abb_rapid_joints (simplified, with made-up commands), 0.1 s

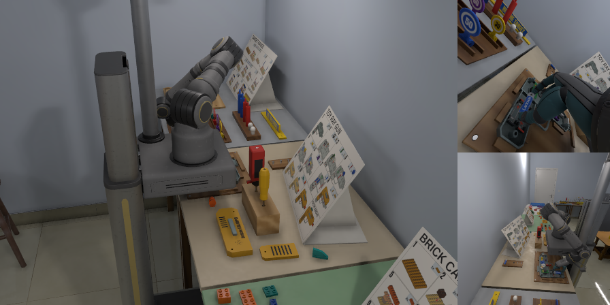R joints -45 62 57 130 84 -89 -10, 115 291 64, 9 -1 -100, 100 -1 9, 29, tips 12 11 105, 13 67 106, 6 38 53. Torso joints 583. Base. Camera -110 -1344 901, 18 87 -46, 98 -21 -1
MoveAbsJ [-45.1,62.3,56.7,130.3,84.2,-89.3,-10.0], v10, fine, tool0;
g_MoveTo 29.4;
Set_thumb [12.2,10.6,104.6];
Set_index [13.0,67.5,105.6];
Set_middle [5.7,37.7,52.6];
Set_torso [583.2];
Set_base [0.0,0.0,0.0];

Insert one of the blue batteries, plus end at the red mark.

MoveAbsJ [-45.5,62.9,56.1,130.4,83.4,-89.3,-9.4], v30, fine, tool0;
g_MoveTo 14.0;
Set_thumb [12.7,21.9,103.5];
Set_index [13.9,56.0,104.5];
Set_middle [5.7,37.7,52.5];
Set_base [0.1,0.1,0.0];
